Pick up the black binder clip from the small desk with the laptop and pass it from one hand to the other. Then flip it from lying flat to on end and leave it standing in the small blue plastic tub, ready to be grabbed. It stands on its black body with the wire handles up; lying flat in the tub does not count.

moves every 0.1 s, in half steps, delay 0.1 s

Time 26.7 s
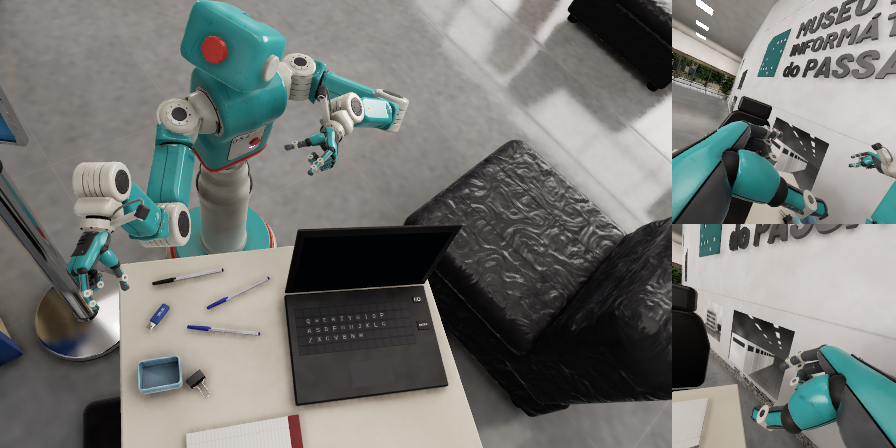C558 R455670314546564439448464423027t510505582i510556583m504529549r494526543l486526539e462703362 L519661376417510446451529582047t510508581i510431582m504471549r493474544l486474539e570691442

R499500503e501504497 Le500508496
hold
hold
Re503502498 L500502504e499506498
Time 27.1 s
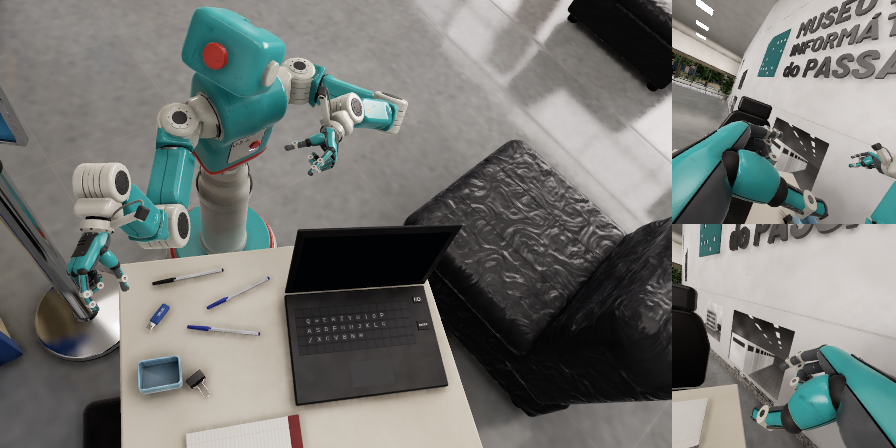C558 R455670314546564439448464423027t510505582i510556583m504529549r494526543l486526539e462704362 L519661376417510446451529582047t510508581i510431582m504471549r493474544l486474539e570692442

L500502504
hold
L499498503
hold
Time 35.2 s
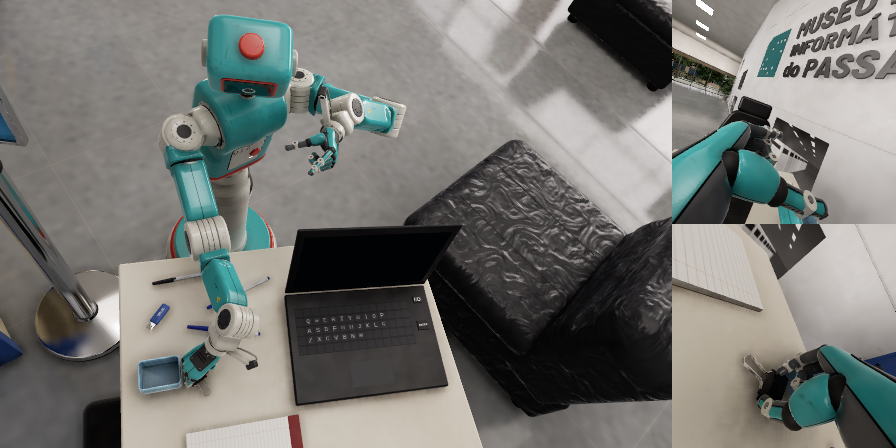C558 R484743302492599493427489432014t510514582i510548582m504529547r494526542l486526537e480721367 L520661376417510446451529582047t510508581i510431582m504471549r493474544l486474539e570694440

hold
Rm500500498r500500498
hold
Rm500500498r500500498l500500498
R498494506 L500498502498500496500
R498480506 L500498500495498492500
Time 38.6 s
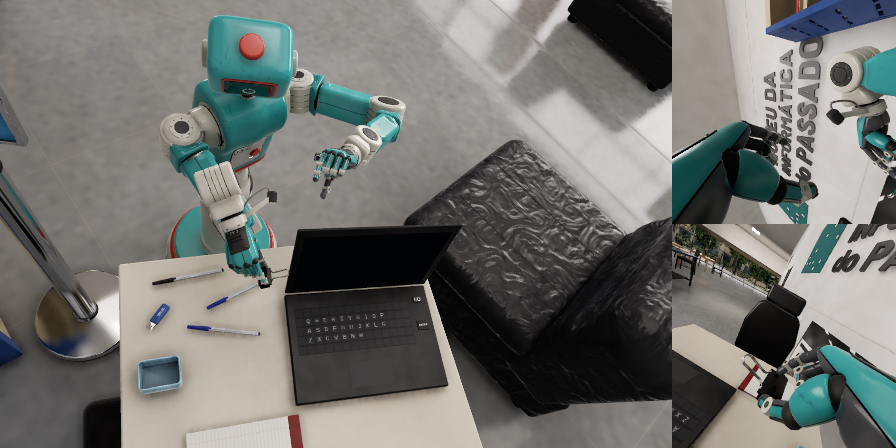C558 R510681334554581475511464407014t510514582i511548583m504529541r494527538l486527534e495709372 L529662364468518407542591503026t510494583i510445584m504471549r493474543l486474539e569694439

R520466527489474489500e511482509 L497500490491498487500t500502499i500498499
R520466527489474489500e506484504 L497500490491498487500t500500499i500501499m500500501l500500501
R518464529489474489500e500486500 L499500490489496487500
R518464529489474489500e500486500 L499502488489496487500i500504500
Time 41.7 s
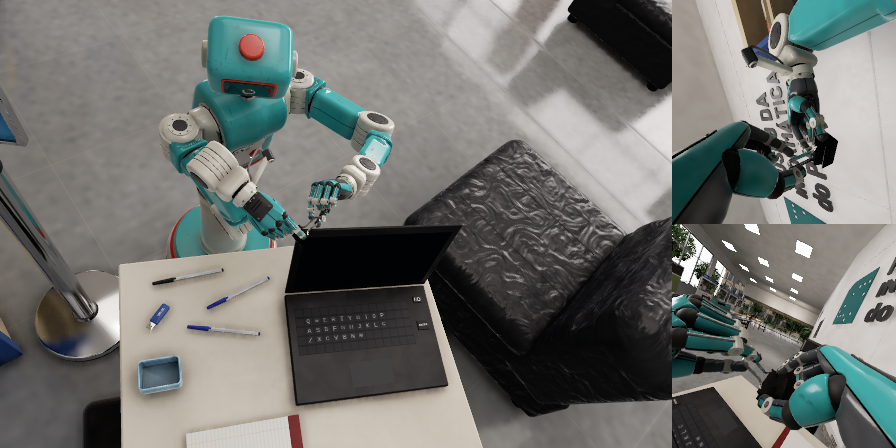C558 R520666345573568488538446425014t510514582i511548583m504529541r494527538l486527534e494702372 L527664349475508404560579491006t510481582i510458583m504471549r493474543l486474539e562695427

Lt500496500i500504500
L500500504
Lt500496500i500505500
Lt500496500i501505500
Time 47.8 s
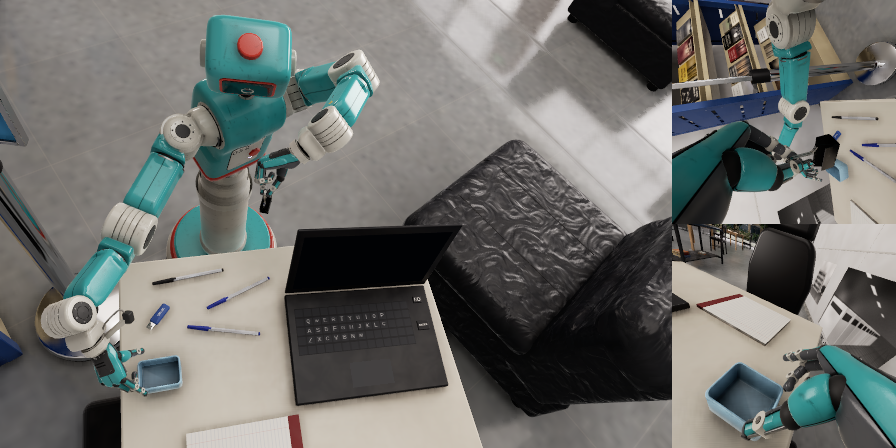C558 R461728300555582513522500402055t510493582i515569582m502548580r494527543l486525539e446712363 L507681372487579440598499478000t510475582i511464583m504471545r494473540l486473537e544664435

Ri501501500m502522503
hold
hold
R501512510
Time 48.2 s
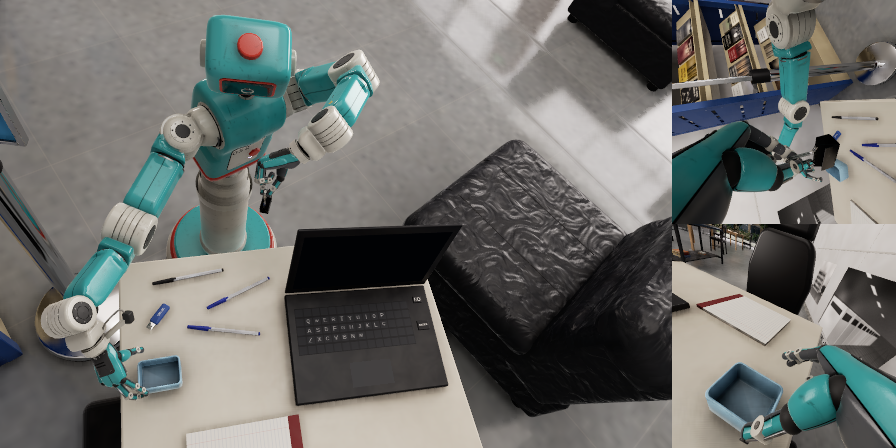C558 R461728300556582513522500402063t510492581i515569582m504569583r494527543l486525539e446712363 L507681372487579440598499478000t510475582i511464583m504471545r494473540l486473537e544664435

R503528512
R505538512
R505540510498500498500
R505536508
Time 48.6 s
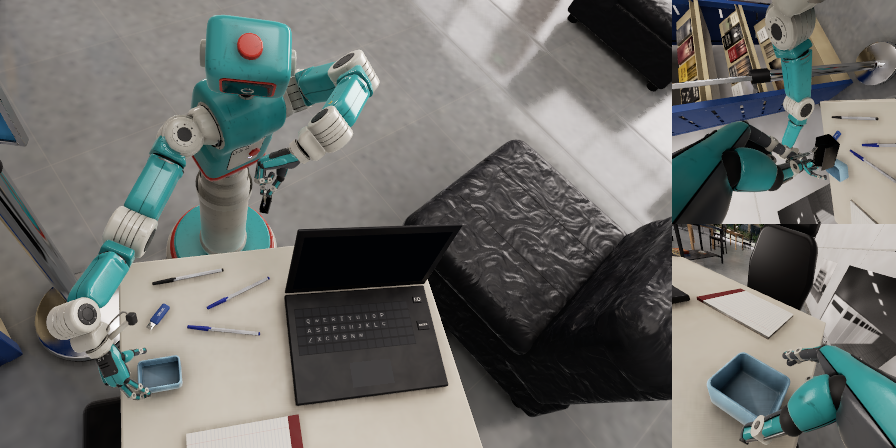C558 R461735301556582512522500402063t510492581i515570582m504569583r494527543l486525539e445719365 L507681372487579440598499478000t510475582i511464583m504471545r494473540l486473537e544664435

R506530506
R504516506
hold
R502498506 Lt500495498i501505498
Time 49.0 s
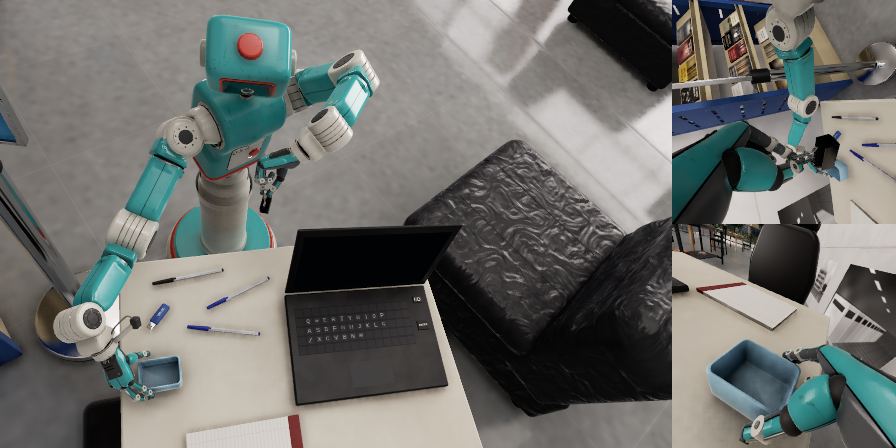C558 R462739301556582512522499402063t510492581i515570582m504569583r494527543l486525539e445722366 L507681372487579440598499478000t510475582i511464583m504471545r494473540l486473537e544664435

Rt500507502i500496501m500495500
Rt500509501i500495501
Ri500495501
Ri500496500m500496500
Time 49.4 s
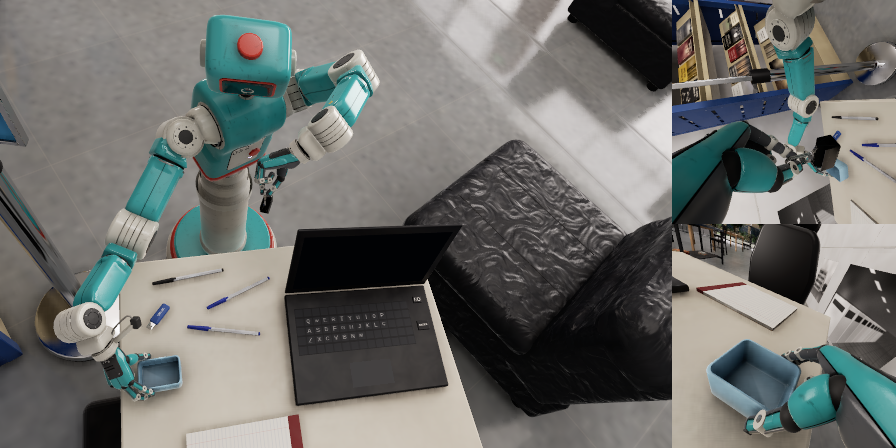C558 R462739301556582512522499402055t510500582i515565583m504565583r494527543l486525539e445722366 L507681372487579440598499478000t510475582i511464583m504471545r494473540l486473537e544664435

Rt500504500i500496500m500496500
Rt500499500i500502500m500496500
Rt500502500i500501500m500500499
Rt500509500i500497500m500498499
Rt500513500i500494500m500497500r500500498l501500498
Rm500495500
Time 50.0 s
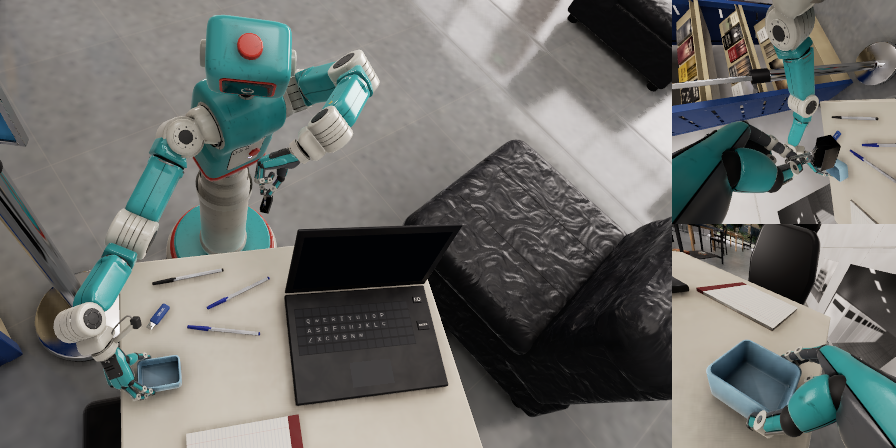C558 R462739301556582512522499402052t510501582i515563583m504563582r494527543l486525539e445722366 L507681372487579440598499478000t510475582i511464583m504471545r494473540l486473537e544664435

Ri500495500m500493500
Rt501510500r499500498l500500498
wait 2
Rr500500498l500501499
R502498506
R503498508
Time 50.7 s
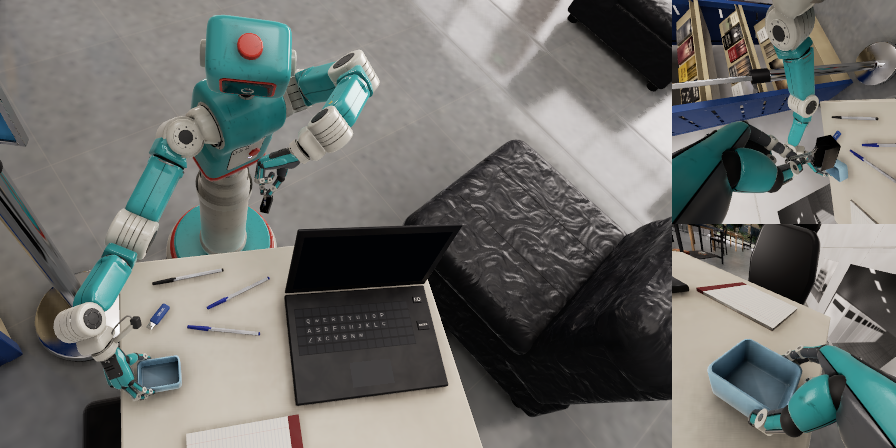C558 R462739301556582512522499402051t510502582i516563582m504563582r493527539l486526535e445722366 L507681372487579440598499478000t510475582i511464583m504471545r494473540l486473537e544664435

R503496510
hold
hold
hold
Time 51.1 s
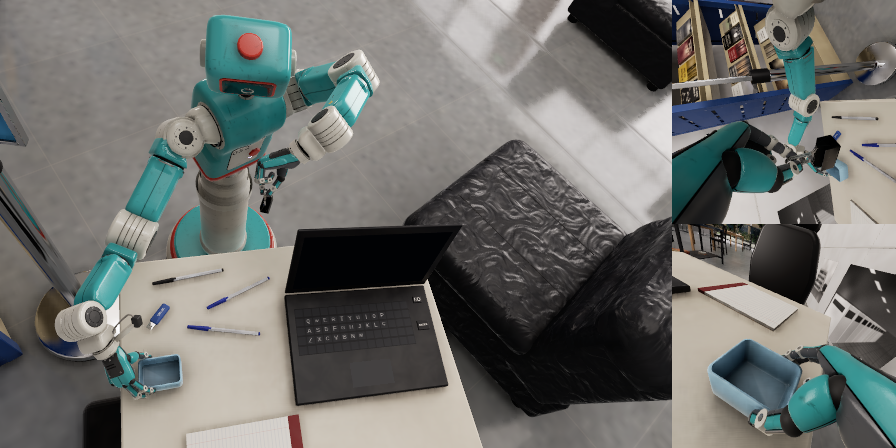C558 R462739302556582512522499402051t510502582i516563582m504563582r493527539l486526535e445723366 L507681372487579440598499478000t510475582i511464583m504471545r494473540l486473537e544664435

R502482506
R503462508
R509442519500496500500
R518428529500490500500
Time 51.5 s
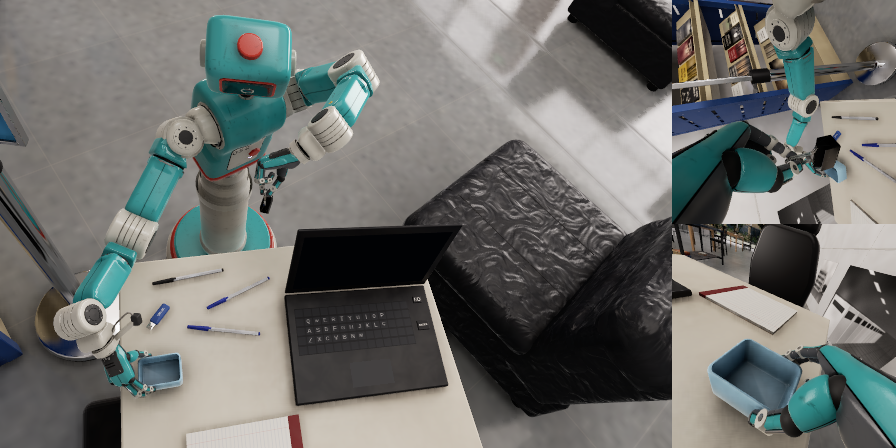C558 R463734302556582512522499403051t510502582i516563582m504563582r493527539l486526535e445721366 L507681372487579440598499478000t510475582i511464583m504471545r494473540l486473537e545664435

R525422542500486500500
R531424550500484500500
R536432559500480500500
R542442565500476500500
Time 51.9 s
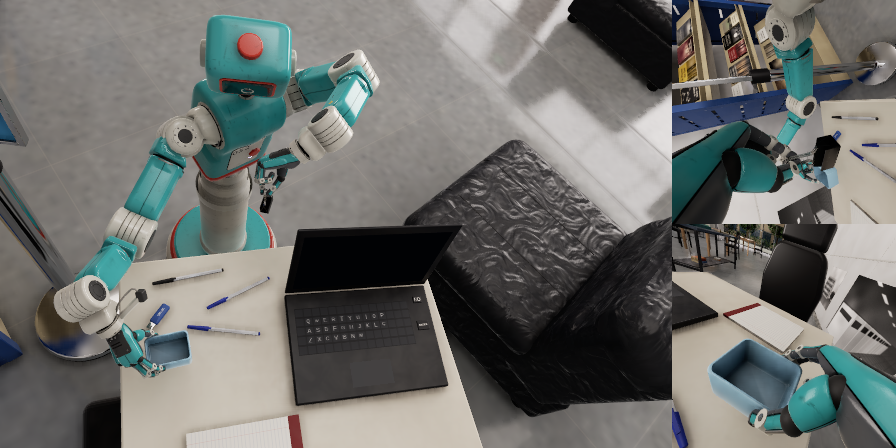C558 R468719311554582518532500405051t510502582i516563582m504563582r493527539l486526535e445720365 L507681372487579440598499478000t510475582i511464583m504471545r494473540l486473537e544664435

R543454569500474498500e494502502
R545464571500474498500e482500505
R547472573500474500500e479500507
R549476576500474500500e486498505
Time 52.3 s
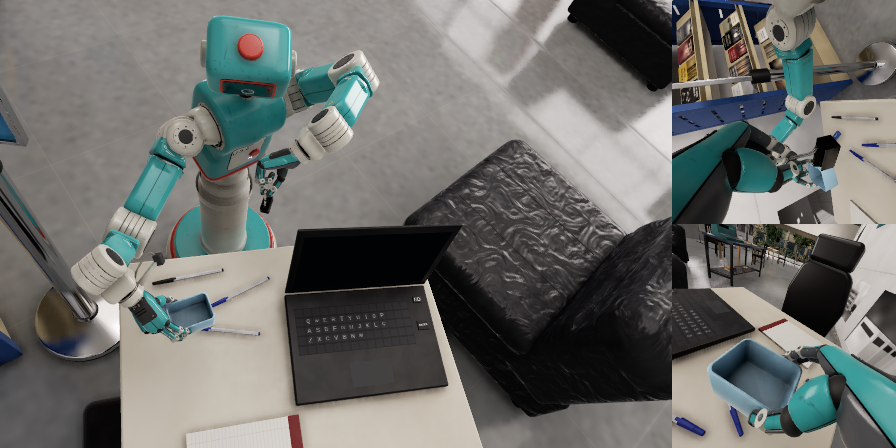C558 R477710325550582527549499413051t510502582i516563582m504563582r493527539l486526535e442720366 L507681372487579440598499478000t510475582i511464583m504471545r494473540l486473537e544664435

R549482576502472498500e486498505 Lt502495499
R549484574502472498500e488494503
R547484573500472498500e492490501
R549484576500472498500e496488500
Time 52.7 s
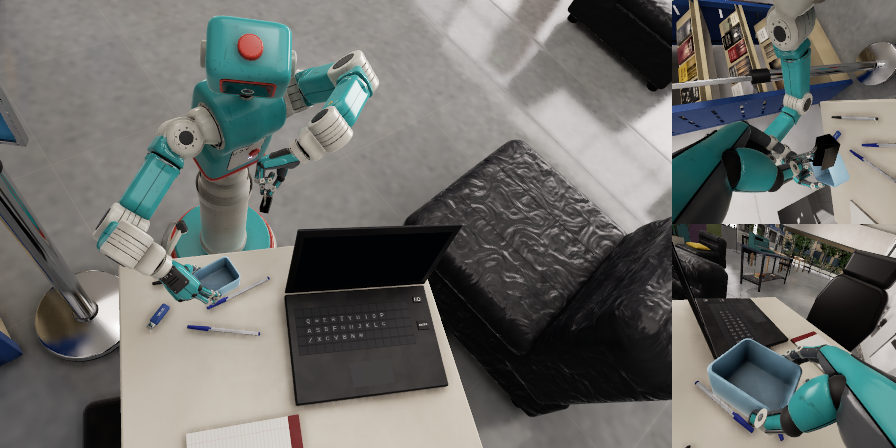C558 R487707340544582537565500424051t510502582i516563582m504563582r493527539l486526535e439719367 L507681372487579440598499478000t510475582i511464583m504471545r494473540l486473537e544664435

R549484576502472498500
R549484574502474498500
R547484572500474498500
R545486569500474500500
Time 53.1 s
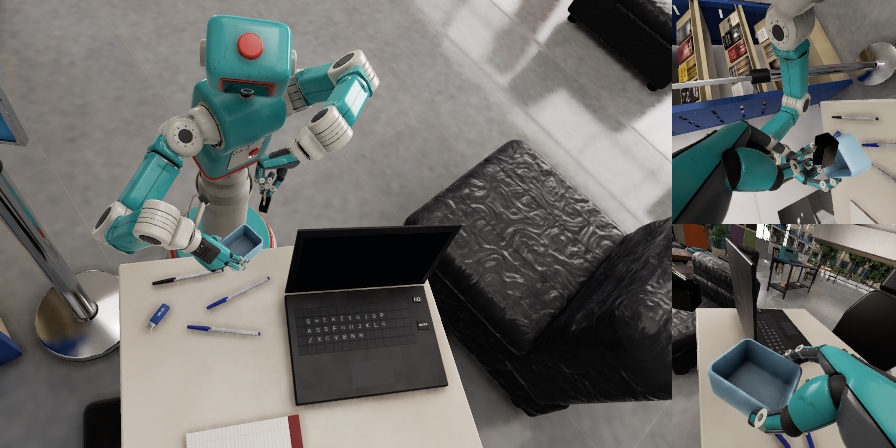C558 R497704355536582545578500437051t510502582i516563582m504563582r493527539l486526535e443718365 L507681372487579440598499478000t511475582i511464583m504471545r494473540l486473537e544664435

R536488559500480500500
R527490544500486500500
R514494525500492498500
R505496510
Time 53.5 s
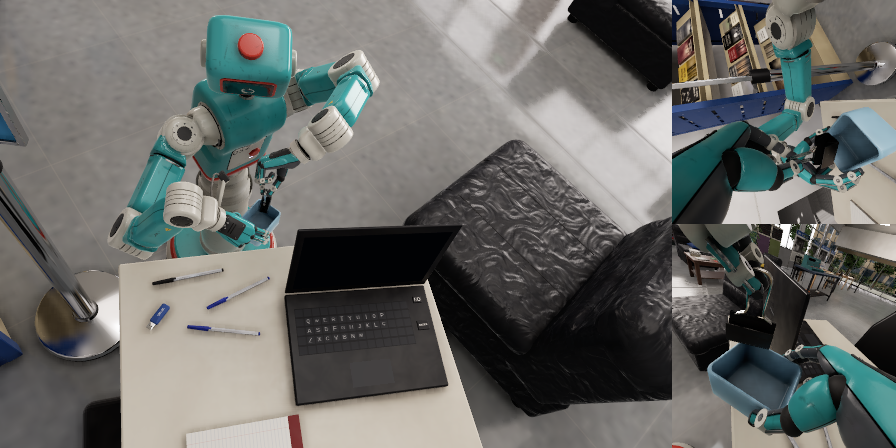C558 R503702365530582549586500448051t510502582i516563582m504563582r493527539l486526535e449717363 L507681372487579440598499478000t511475582i511464583m504471545r494473540l486473537e544664435

Ri499494501r500501499l500501499
hold
hold
Lt500495498
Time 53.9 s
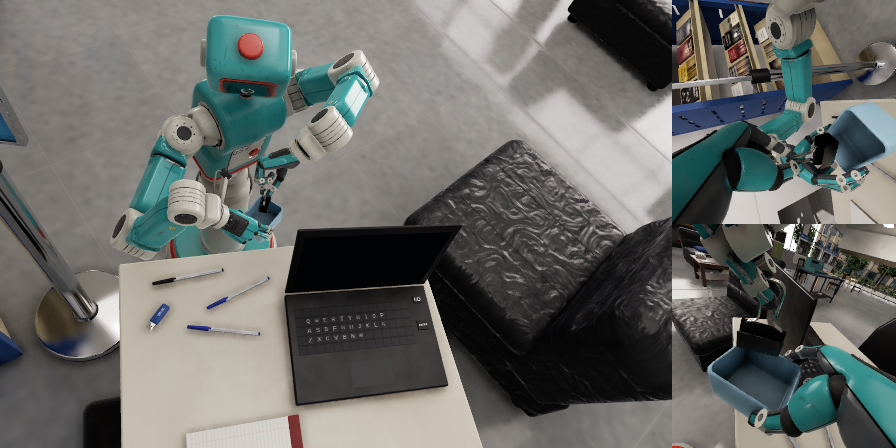C558 R504701366530582549586499449051t510502582i515563583m504563582r493528538l486527534e449717363 L507681372487579440598499478000t511475582i511464583m504471545r494473540l486473537e544664435

hold
R500500500
hold
hold
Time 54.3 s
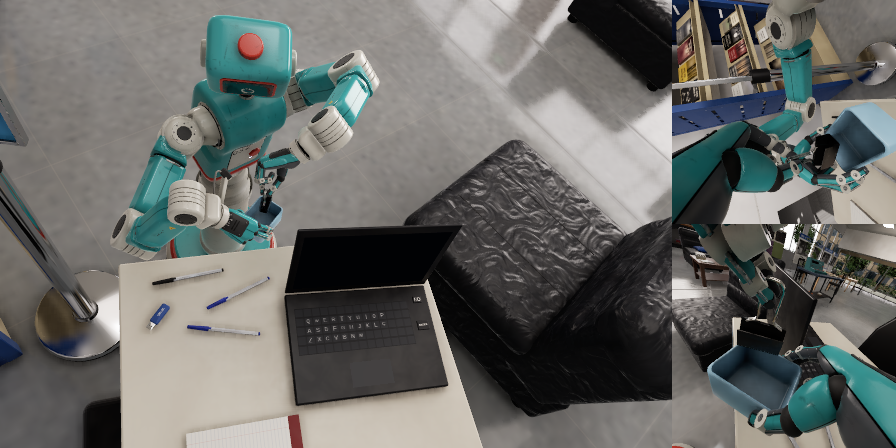C558 R504702365530582549586499449051t510502582i515563583m504562582r493528538l486527534e449717363 L507681372487579440598499478000t510475582i511464583m504471545r494473540l486473537e544664435

hold
L502514506500502504500
L504530506501502510500
L504542506501500510500
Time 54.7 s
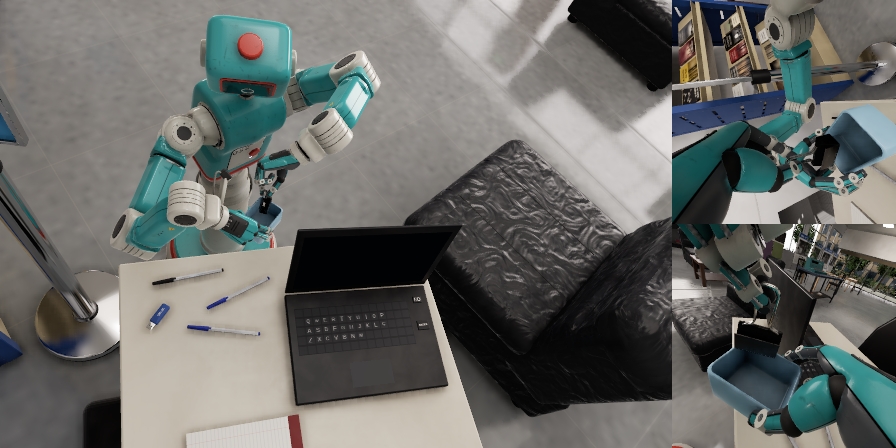C558 R504702365530582549586499449051t510502582i515563583m504562582r493528538l486527534e449717363 L507684372484579440597503477000t510475582i511464583m504471545r494473540l486473537e547666435

L502546506
L502546504500500502500
L502542504
L500530504
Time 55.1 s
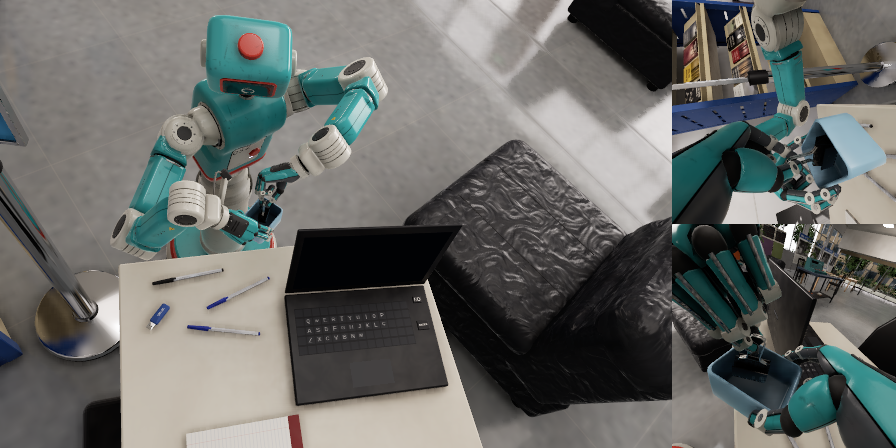C558 R504702365530582549586499449051t510502582i515563583m504562582r493528538l486527534e449717363 L507694372482578440597505477000t510475582i511464583m504471545r494473540l486473537e551669435

L500520504
L500510504
hold
hold
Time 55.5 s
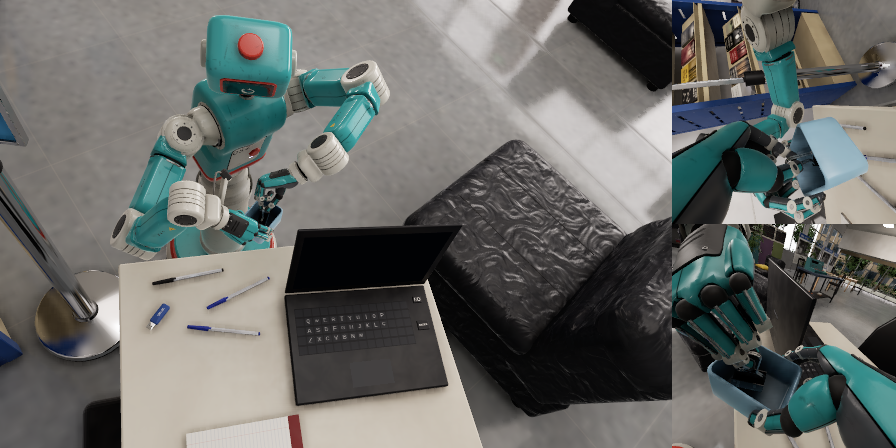C558 R504702365530582549586499449051t510502582i515563583m504562582r493528538l486527534e449717363 L507697372482578441597505477000t510475582i511464583m504471545r494473540l486473537e552669435

hold
Lt500497499i500502499
Lt499500500i500501500
Lt500502500i500498500
Lt501504500i500496500
Lt501508500i500491499m500500501r500500501
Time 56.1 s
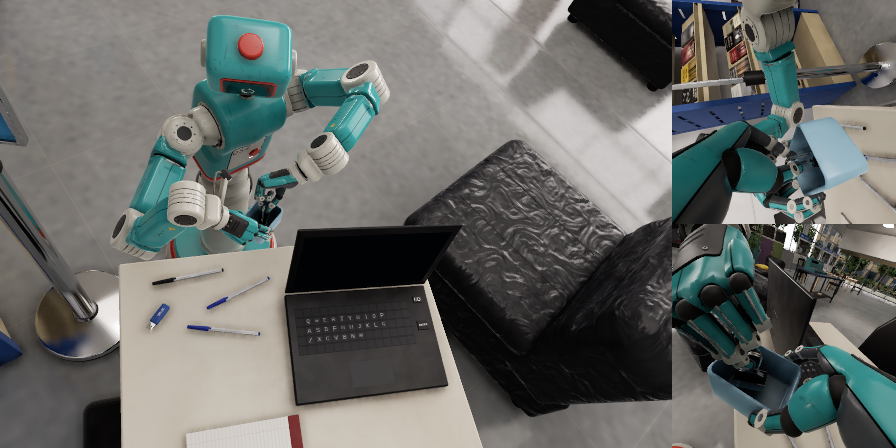C558 R504702365530582549586499449051t510502582i515563583m504562582r493528538l486527534e449717363 L507697372482578441597505477000t510476582i511463583m504471545r494473540l486473537e552669435

Lt500506500i499492500l500500501
Lm500500501r500501502l500501502
Lm500500501r500501502
L501492508m500500501r500500501
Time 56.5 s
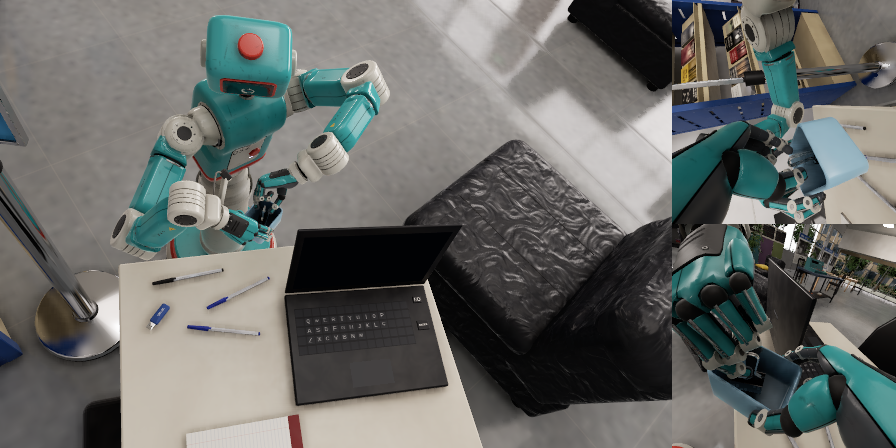C558 R504702365530582549586499449051t510501582i515563583m504562582r493528538l486527534e449717363 L507697372482578441597505477009t510483582i510455583m504471546r494473542l486474538e552669435

Rt499510500i500495501 L503480514m500500501r500500501
L506466527m500500501
L509456543m500500501
L512454555m500500501
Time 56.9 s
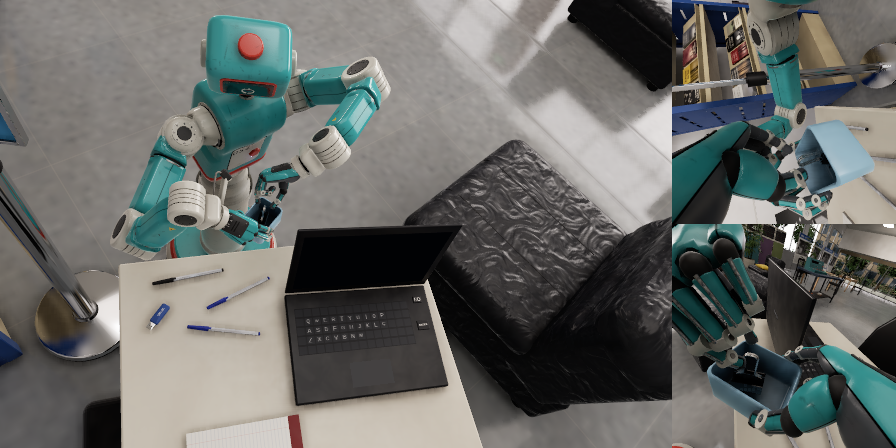C558 R504702365530582549586499449051t509501582i515563583m504562582r493528538l486527534e449717363 L508692376482578440597505477010t510483582i510455583m504471547r494474543l486474539e552667440

L512456563m500500501
Rt502511500 L510462557m500500501
L509470545e514504529
L506482530e515508513
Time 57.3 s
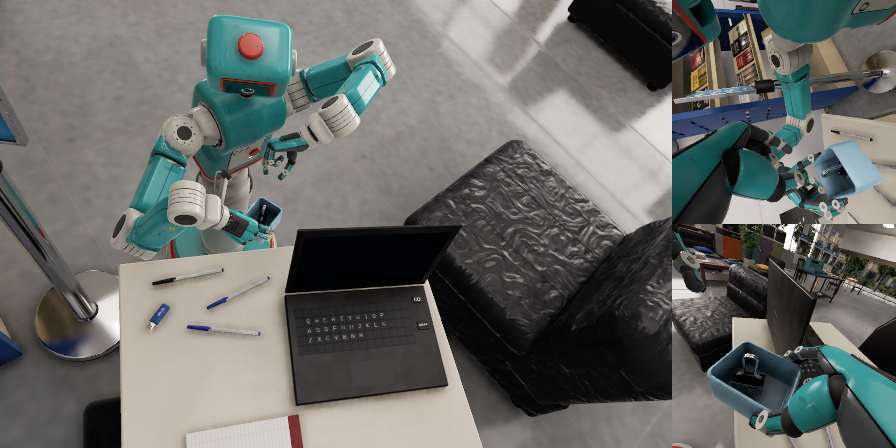C558 R504701366530582549586499449051t509501582i516563583m504562582r493528538l486527534e449717363 L510683387482578440597505477010t510483582i510455583m504471548r494474543l486474539e555665450

hold
hold
hold
hold
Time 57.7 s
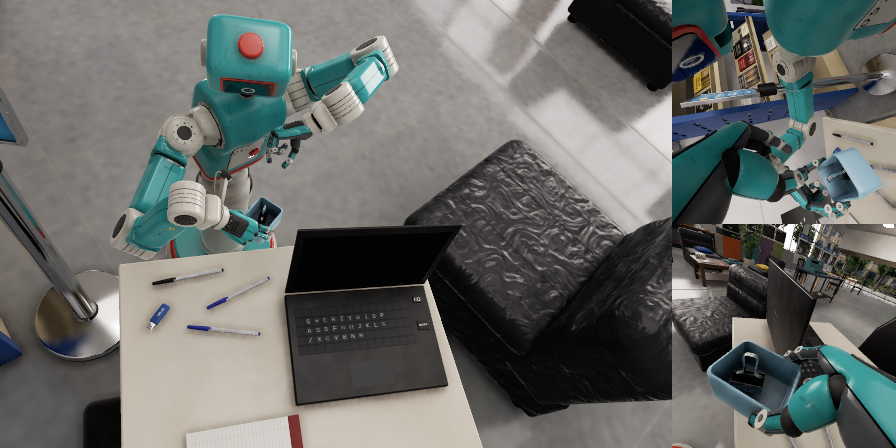C558 R504702365530582549586499449051t510501582i516563583m504562582r493528538l486527534e449717363 L511682389482578441597505477010t510483582i510455583m504471549r494474543l486474539e556666450

R489502489500504500500
R478504472500510500500
R465508453500518500500
R458512441500524502500
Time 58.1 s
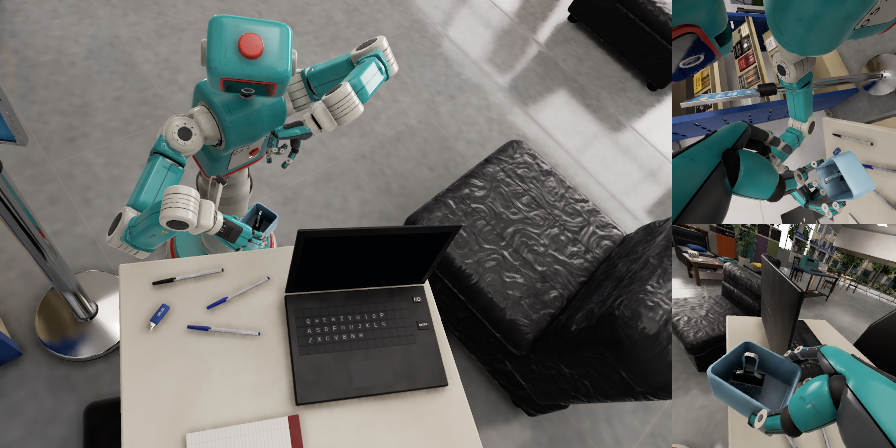C558 R500703360534582547582499443051t510501582i516563583m504562582r493528538l486527534e445718365 L511682389482578441597505477010t510483582i510455583m504471549r494474543l486474539e556665450

R453514432500526502500
R453514432500526500500
R453514432500526500500
R451512430498528500500
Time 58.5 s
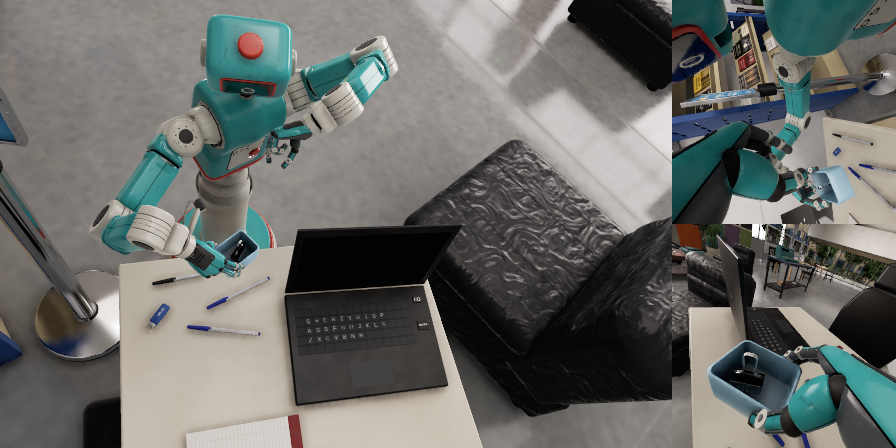C558 R490706345541581541570500429051t510501582i516563583m504562582r493528538l486527534e438717367 L511682389482578441597505477010t510483582i510455583m504471549r494474543l486474539e556666450

R451512430498528500500
R453514432500528502500
R453516432500526502500
R453518432498526500500
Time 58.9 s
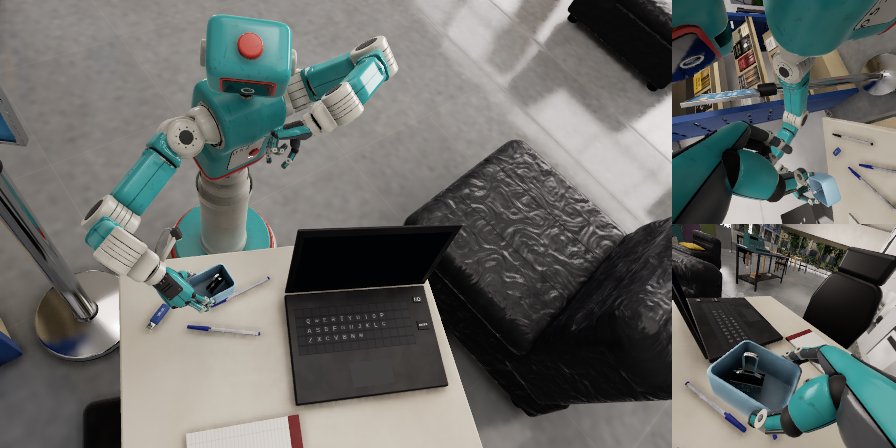C558 R480709329548582532555500416051t510501582i516563583m504562582r493528538l486527534e435716368 L511682389482578441597505477010t510483582i510455583m504471549r494474543l486474539e556666450

R455522435498526500500
R456528437500526502500 L500498504
R458538441500524502500
R460546445498522500500
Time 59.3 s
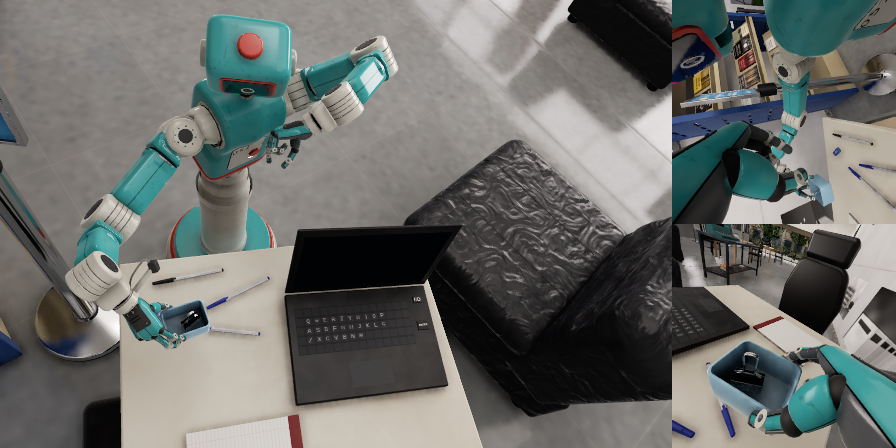C558 R471715315553582522539500408051t510501582i516563583m504562582r493528538l486527534e436715367 L511682389482578441597505477010t510483582i510455583m504471549r494474543l486474539e556666450

R465556449498520500500
R469564456500518500500
R474566464500516502500
R480564473500514502500
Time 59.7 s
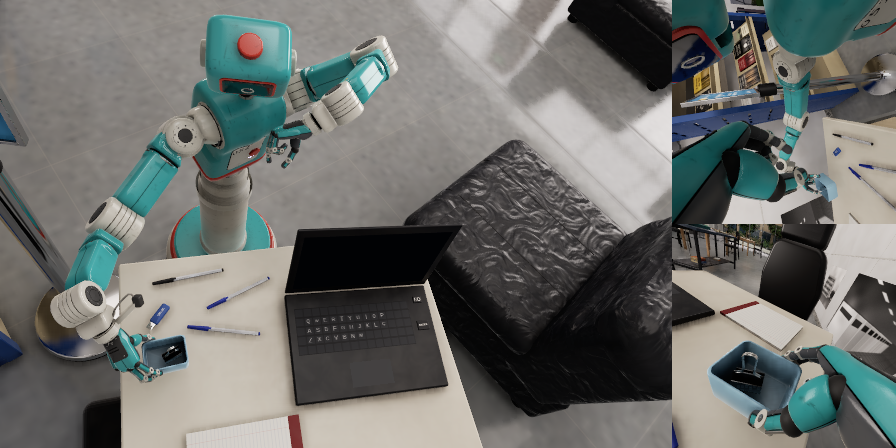C558 R464728304556582515526500404051t510501582i516563583m504562582r493528538l486527534e439716367 L511682389482578441597505477010t510483582i510455583m504471549r494474543l486474539e556666450

R487554485
R494542496498504500500
R500530502
R502520506
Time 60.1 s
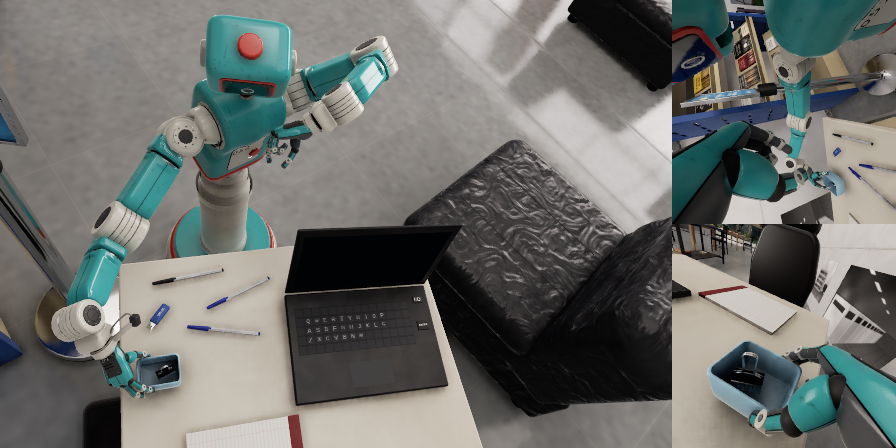C558 R462738301556582512522500403051t510501582i516563583m504562582r493528538l486527534e440719367 L511682389482578441597505477010t510483582i510455583m504471549r494474543l486474539e556666451

R502508506
hold
hold
hold
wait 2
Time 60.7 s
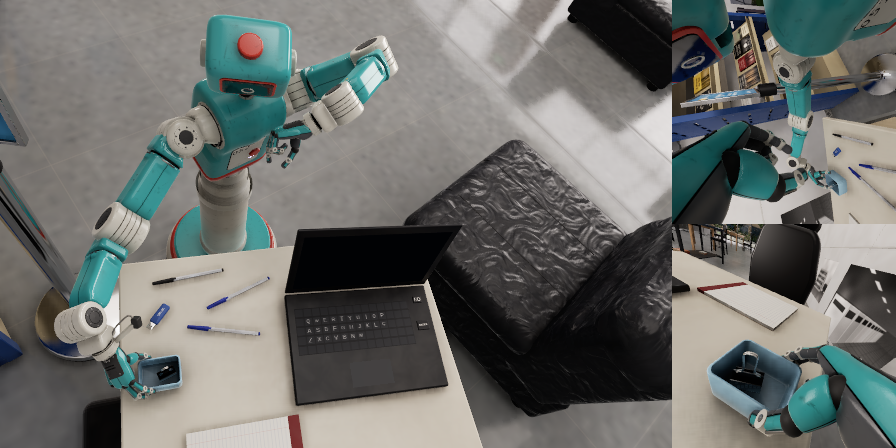C558 R462739301556582512522499403051t510501582i516563583m504562582r493528538l486527534e440719367 L511682389482578441597505477010t510483582i510455583m504471549r494474543l486474539e556666450

R501496508
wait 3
Rt500505500i500498500m500497500
Rt501500500i500499500m500499500
Rt500498500i500502500m500502500
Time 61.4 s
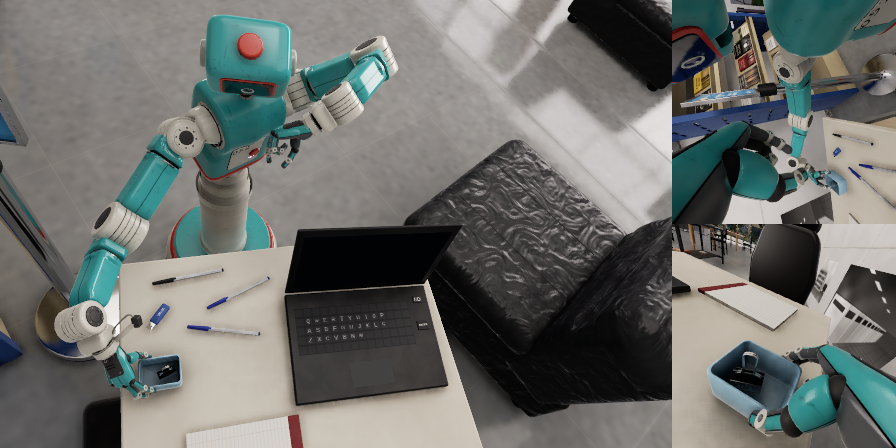C558 R462739302556582512522499403052t510501582i516563583m504562582r493528538l486527534e440720367 L511682389482578441597505477010t510483582i510455583m504471549r494474543l486474539e556666450

Rt500496500m500505500
Rt500493500i500505500m500506500r500500501l500500501
Rt500495500m500503500l500499502
Ri500502500r500499504l501498502
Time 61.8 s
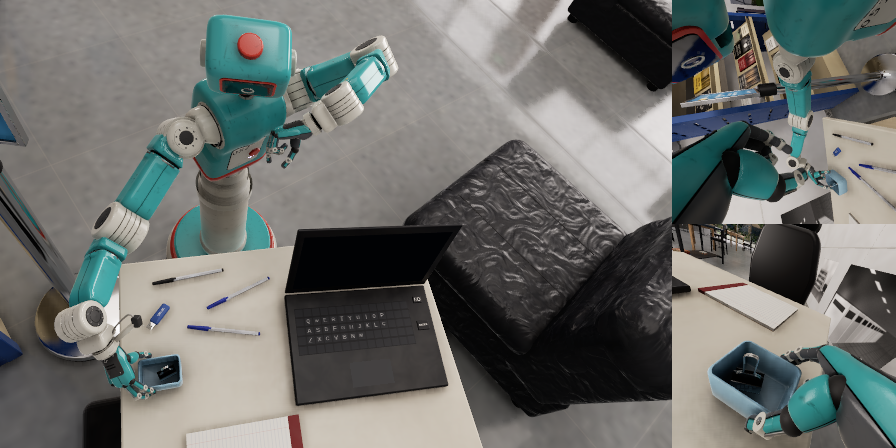C558 R462739302556582512522499403063t510495582i516567583m504568583r493528538l486527535e440720367 L511682389482578441597505477010t510483582i510455583m504471549r494474543l486474539e556666450

Rl501499502
R498492504i500501500m500501500r500500502l500500501
R490478503r500500501l500500501
R483462507t500499499m500502500r500500501l500500501
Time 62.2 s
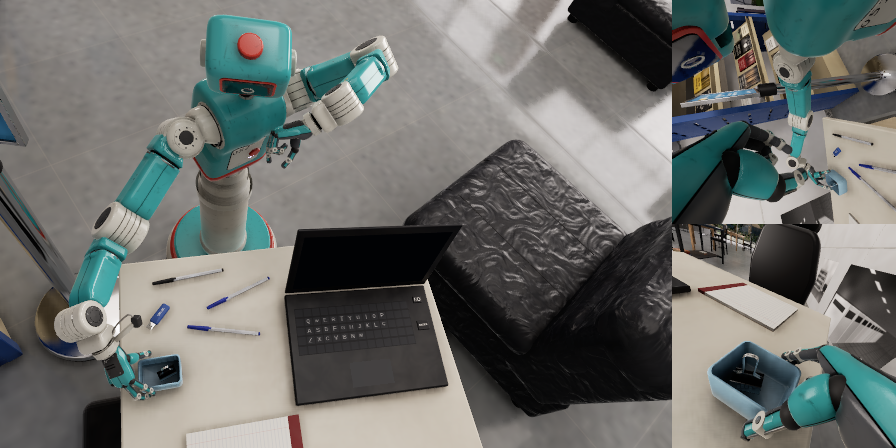C558 R462738301556582512522499403063t510494582i516568583m504568583r493527541l486526537e440718367 L511682389482578441597505477010t510483582i510455583m504471549r494474543l486474539e556666450

R481450513l500499502
R486442527i500501500r500500501l500500501
R495440544t500499500r500500501l500500501
R500446550
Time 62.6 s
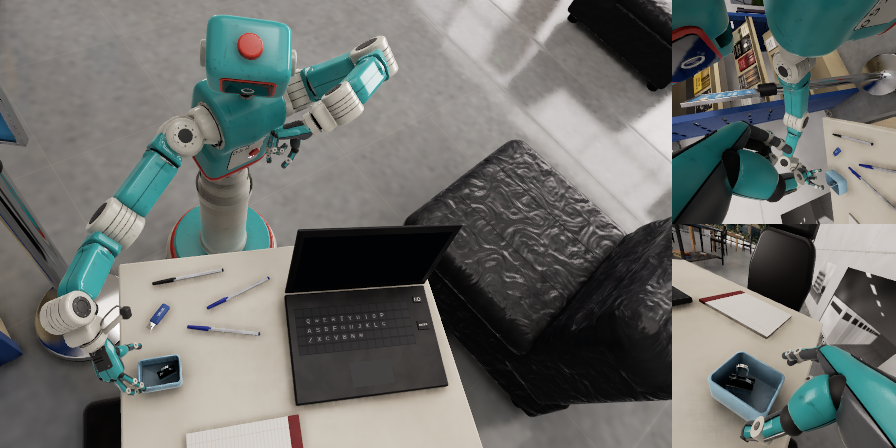C558 R458728304556582512522499403063t510493581i516569582m504570583r494527543l486525538e435716369 L511682389482578441597505477010t510483582i510455583m504471549r494474543l486474539e556666450

R503458544
R502474530
R501488516
hold
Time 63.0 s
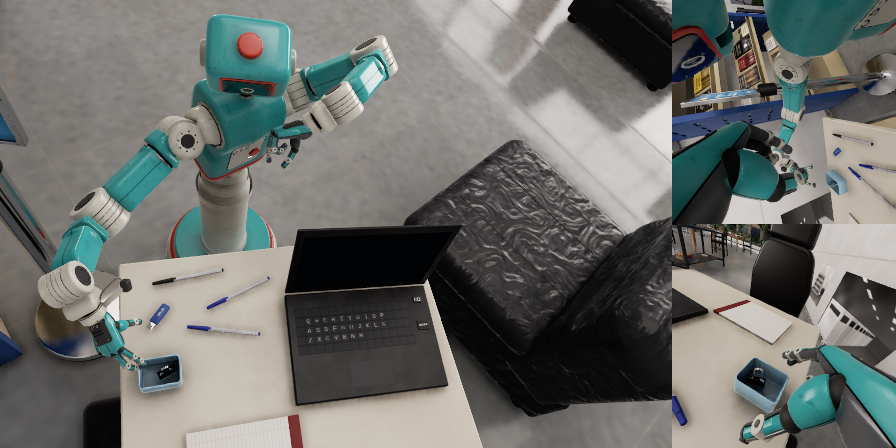C558 R459720311556582512522499403063t510492581i516569582m504570583r494527543l486526539e430716372 L511682389482578441597505477010t510483582i510455583m504471549r494474543l486474539e556666450

hold
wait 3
R498500504
hold
hold
